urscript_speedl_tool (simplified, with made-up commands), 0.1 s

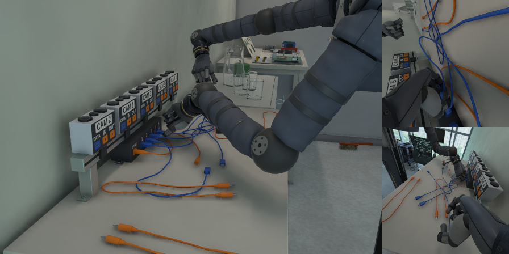R 93 299 1437, 40 91 -13, -32 0 -95, 16, tips 17 25 106, 17 69 108, 7 44 74, -10 40 66, -22 39 59. L -80 383 1086, -75 66 3, -16 -13 -98, 0, tips 18 -38 106, 19 -52 107, 6 -44 67, -10 -42 60, -21 -40 54. Base. Camera 397, 0 31 95, 100 -1 0

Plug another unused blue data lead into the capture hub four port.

right: speedl(in_tool([0.000, 0.000, 0.000, 0.00, 0.00, 0.00]), a=5)
right: rq_move(213)
right: set_thumb([0.000, 0.000, 0.000])
right: set_index([0.000, 0.000, 0.000])
right: set_middle([0.000, 0.000, 0.000])
right: set_ring([0.000, 0.000, 0.000])
right: set_little([0.000, 0.000, 0.000])
left: speedl(in_tool([-0.024, 0.005, 0.022, -0.04, -0.03, -0.02]), a=5)
left: rq_move(255)
left: set_thumb([0.000, 0.000, 0.000])
left: set_index([0.000, 0.000, 0.000])
left: set_middle([0.000, 0.000, 0.000])
left: set_ring([0.000, 0.000, 0.000])
left: set_little([-0.001, -0.006, -0.010])
set_base([0.000, 0.000, 0.00])
